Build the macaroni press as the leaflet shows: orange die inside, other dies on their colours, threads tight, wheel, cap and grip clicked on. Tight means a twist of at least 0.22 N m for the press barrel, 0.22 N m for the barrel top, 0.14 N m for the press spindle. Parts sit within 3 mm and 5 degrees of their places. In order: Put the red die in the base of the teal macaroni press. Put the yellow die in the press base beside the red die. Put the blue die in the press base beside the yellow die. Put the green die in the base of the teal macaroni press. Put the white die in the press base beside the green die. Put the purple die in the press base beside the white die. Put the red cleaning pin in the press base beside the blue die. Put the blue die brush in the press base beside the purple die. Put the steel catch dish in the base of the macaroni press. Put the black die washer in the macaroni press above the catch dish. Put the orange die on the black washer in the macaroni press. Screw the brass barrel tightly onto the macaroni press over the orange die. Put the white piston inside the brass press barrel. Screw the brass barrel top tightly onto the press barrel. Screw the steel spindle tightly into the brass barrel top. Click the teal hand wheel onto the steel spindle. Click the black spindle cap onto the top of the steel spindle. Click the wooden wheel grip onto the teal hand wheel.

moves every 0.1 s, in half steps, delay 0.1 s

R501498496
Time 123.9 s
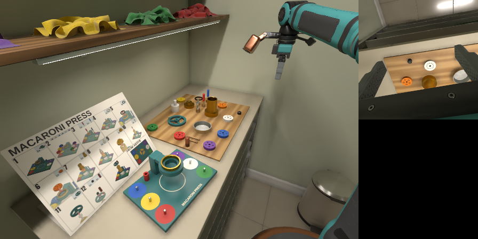C532 R607568449500600500455500411110

R485504493
R463516491
R429532485
R401548481500502500500
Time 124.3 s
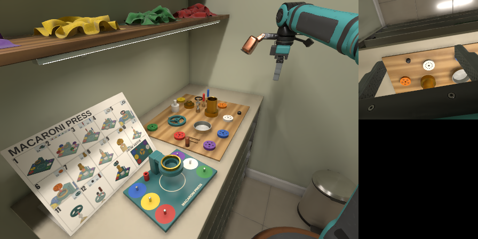C532 R602571448500600500455500411110

R384556477
R373560476502502501466
R372558476
R372558476501502502500
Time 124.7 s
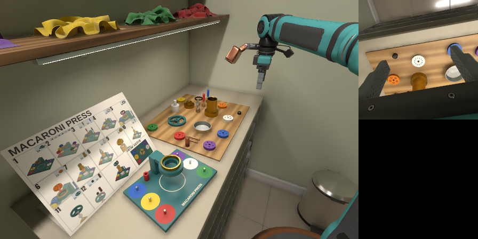C532 R583581445501600500454500411077

R372558474
R372560476
R370560475
R370560475499502502500
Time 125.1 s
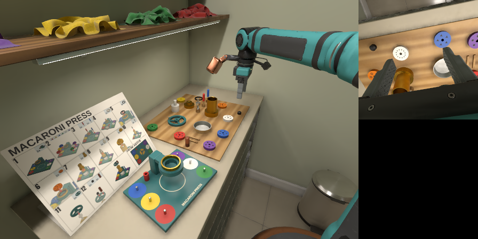C532 R562591442501600500453500412076

R370560475
R370560475
R370560475
R372560474501502502500
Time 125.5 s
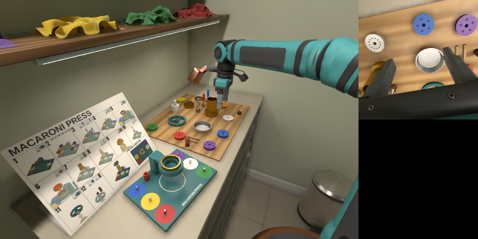C532 R544599439501600500453500412076

R372562476
R372562476
R372564476499502502500
R372566476
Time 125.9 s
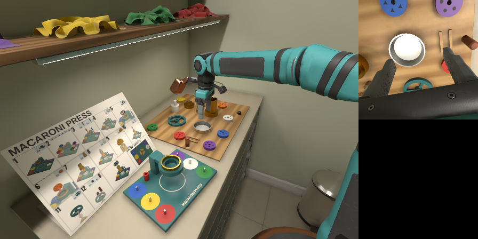C532 R520611435500600500452500412076

R375566477
R381566479499502502500
R401558481
R427550486
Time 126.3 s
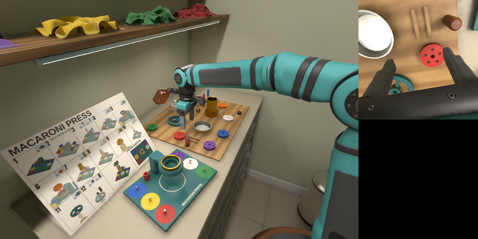C532 R501622432501600500451500413076

R457534489
hold
hold
R499498498502500501500
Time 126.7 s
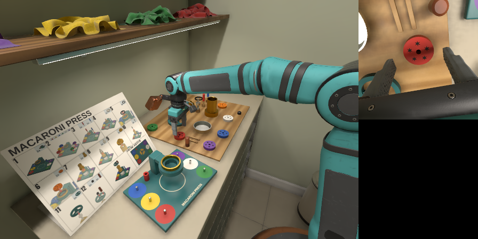C532 R495627430500600500450500413076

hold
hold
R500520500
R499542502
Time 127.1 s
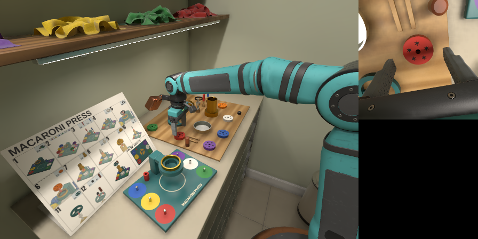C532 R495627431500600500451500413076

R499554502
R498550499
R501532498
R501518496
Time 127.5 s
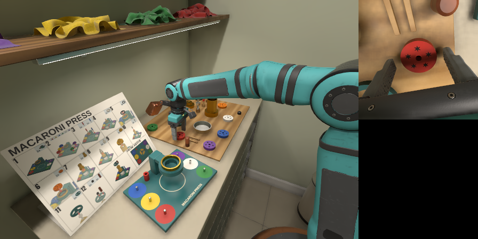C532 R495636431500600500451500413076

hold
hold
hold
R501496498500500500460
R501496498500500500460
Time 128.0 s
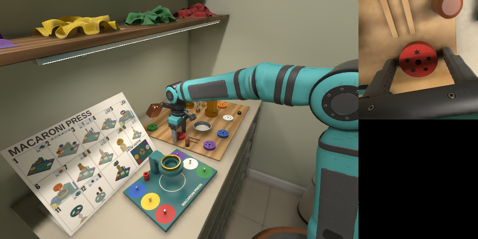C532 R495637431500600500451500413076

R501496498500500500460
R501498498500500500460
R501498498500500500490
R501498498500500500490
R501490498500500500490
R501478498
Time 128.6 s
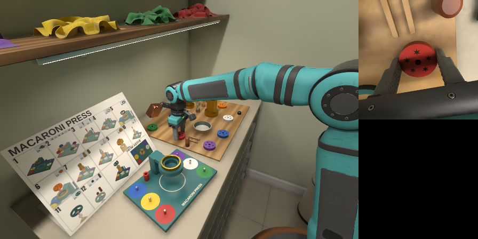C532 R495637431500600500451500413055

R501466498
R501462496
R501468496
hold
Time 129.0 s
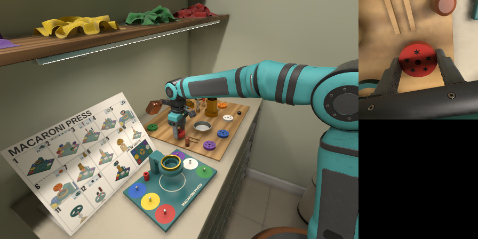C532 R495632431500600500451500413055

hold
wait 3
R501496498
R501494496
hold
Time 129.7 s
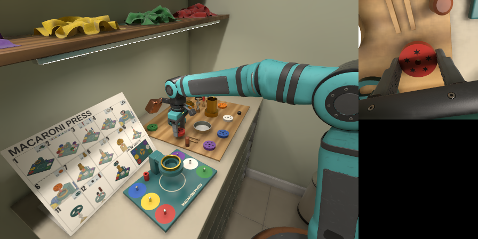C532 R495631431500600500451500413055

hold
hold
hold
R502468494
R501438490
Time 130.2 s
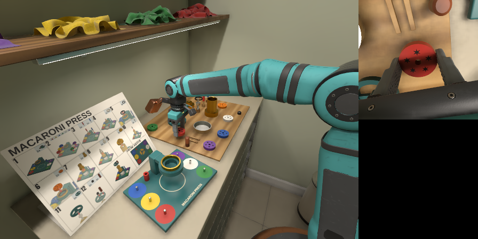C532 R495630431500600500451500413055

R499400475
R497382455
R493380427
R492394403
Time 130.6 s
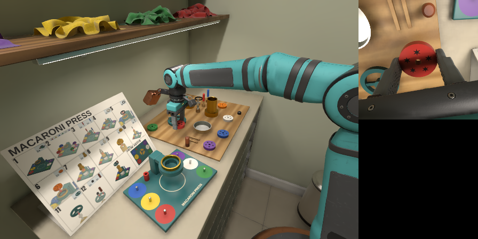C532 R494613425500600500451500413055

R490416382
R488436367
R487456358
R486472354
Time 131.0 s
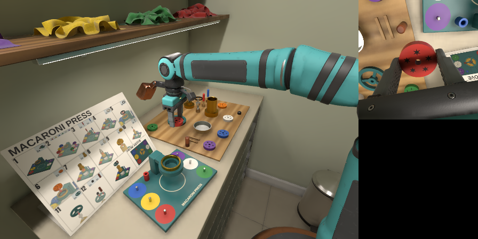C532 R492601405500600501451501413055

R485486351
R487496350
R485504349
R487508350
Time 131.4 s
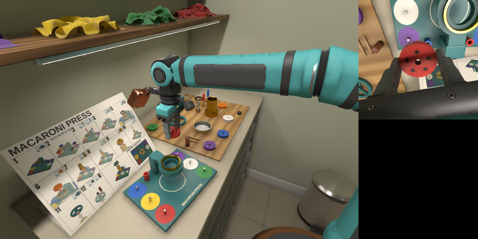C532 R490600381500600501451501413055

R487510350
R486512352
R486520352
R485530356
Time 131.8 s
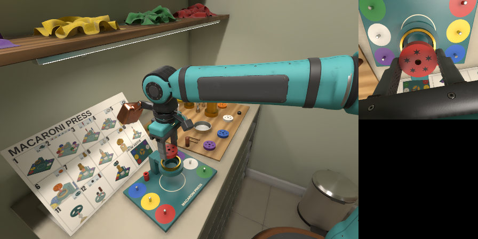C532 R487602357500600501451501413055

R487550362
R488570375
R493594400
R495606427
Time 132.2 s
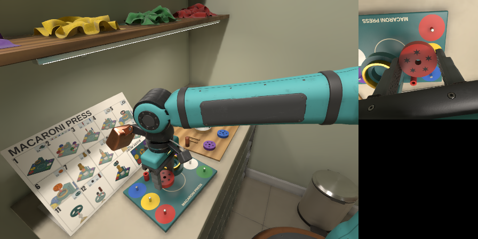C532 R485612337500600501451501413055

R497598455
R499578477
R500546492
hold
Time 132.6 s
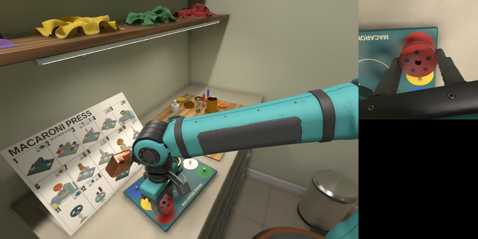C532 R484626331500600500451500413055

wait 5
R502498501
hold
hold
R502508501
R502520501
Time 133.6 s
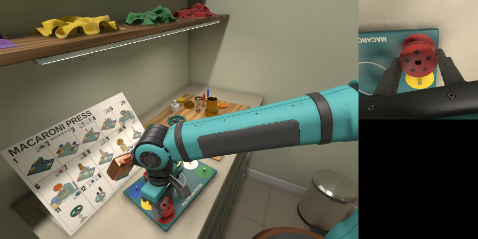C532 R484627331500600500451500413055

R500530500
R500532500
R500530500
R502524501
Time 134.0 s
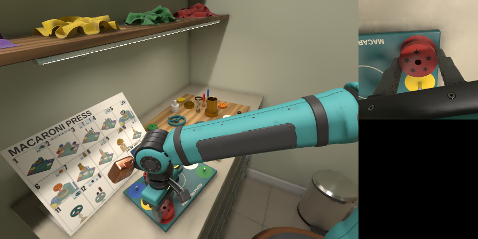C532 R484632331500600500451500413055

R502516501
hold
hold
hold
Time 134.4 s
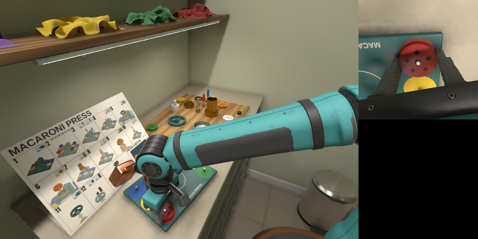C532 R484635332500600500451500413055

R502498501500502500512
hold
hold
hold
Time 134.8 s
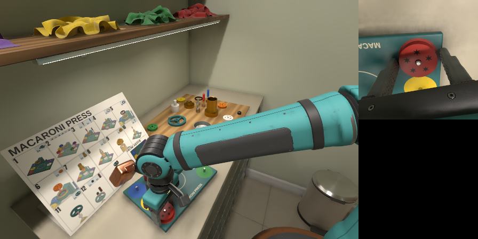C532 R484635332500600500450500414067

R502492499
R502468501
R501438502
R502402513500502500500
R505378526500504500500
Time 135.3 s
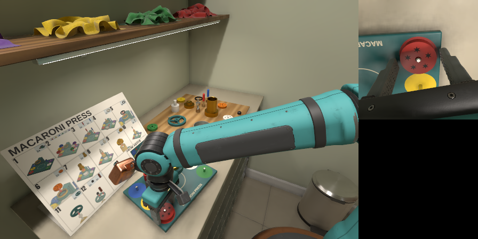C532 R484629332500600500450500414067

R506370550500510500500
R507376573500514500500
R507396600500520500500
R508416619500524500500
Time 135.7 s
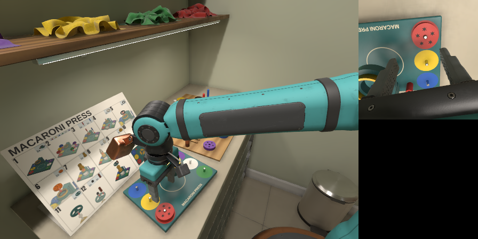C532 R485612338500600500446500416067

R509438635500526500500
R511456641502528501500
R512472648502530499500
R513484650502530499500
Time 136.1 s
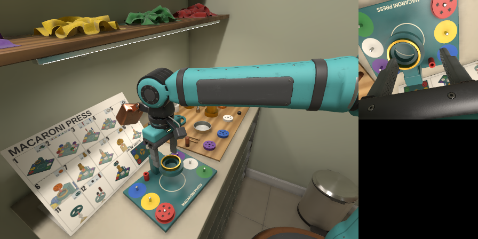C532 R486600358500600499435499424067

R512496652502530499500
R512502652502530501510
R512510652502530501500
R510514652502530501500
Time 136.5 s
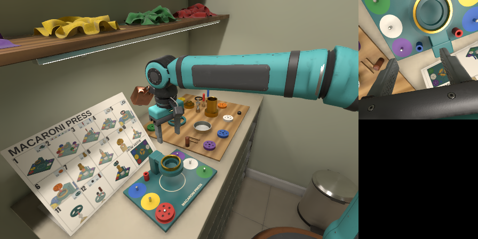C532 R488598385500600500422499438077

R510516652502530499500
R511518650502530499500
R511518650501530498500
R511518650501530498500
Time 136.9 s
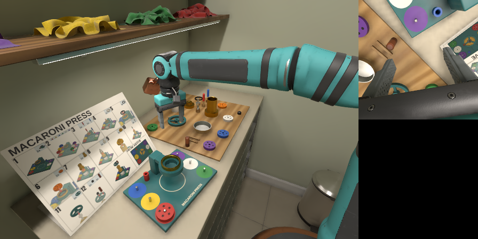C532 R489601409500600500412500452077

R511518650500530500500
R510518652502530501500
R513518650502530501500
R511518650502530499500
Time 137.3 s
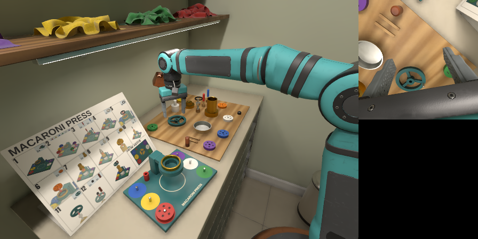C532 R491604434500600499405499467077

R511518650502528499500
R509520649502528499500
R511520650502530499500
R512522648502530501500
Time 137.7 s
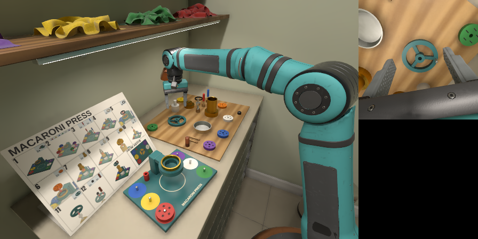C532 R492607458500600499401500483077

R510522647502530501500
R510522645502530501500
R510524645502530499500
R510526645501530498500
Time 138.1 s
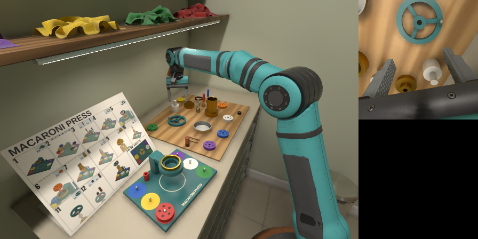C532 R494611482500600500400500500077

R510528645500528500500
R510530645500528500500
R511534643502528501500
R510538639502528501500
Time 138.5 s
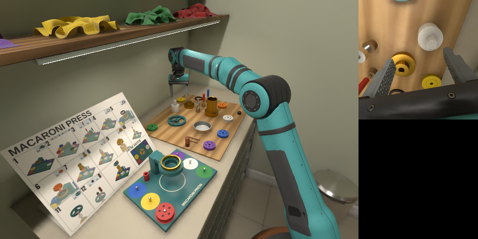C532 R496615506500600499401500516077

R510548633502528501500
R508554619500524500500
R506556590501518498500
R503550557501512498500
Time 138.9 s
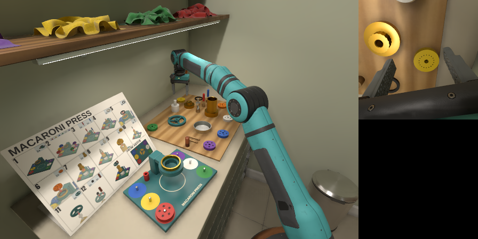C532 R497624528500600500405500531077

R503532526
hold
hold
hold
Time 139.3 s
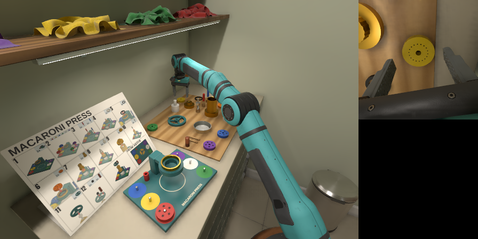C532 R497629533501600500406501535077

hold
hold
R501496496
R500494494
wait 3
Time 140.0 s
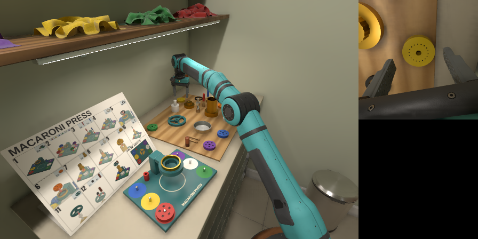C532 R497629533501600500406501535077

hold
R501512496
R501528496
R501536496
R501534498
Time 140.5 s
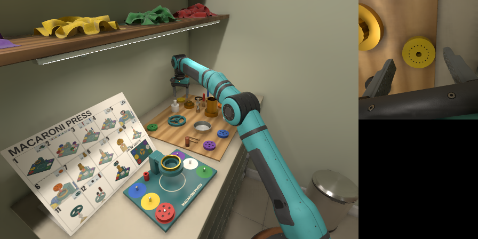C532 R497632533501600500406501535077

R501522496
hold
R501502496
hold
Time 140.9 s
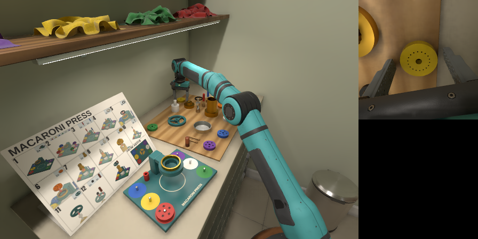C532 R497636532501600500406501535077

R501498498
R501498498500500500460
R501496498500500500460
R501496498502500501460
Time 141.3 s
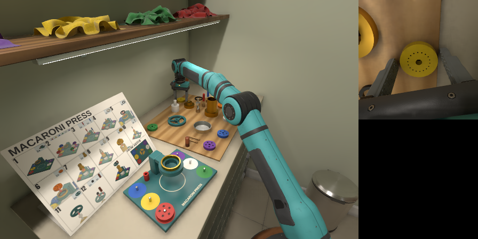C532 R497636533501600500406501535058

R501496498502500501490
R501494496500500500490
R501484496500500500490
R501472498
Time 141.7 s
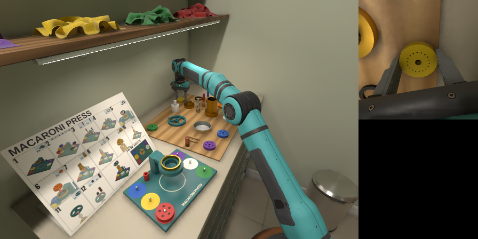C532 R497636532501600500406501535054

R501462498
R501462498
R501472498
hold
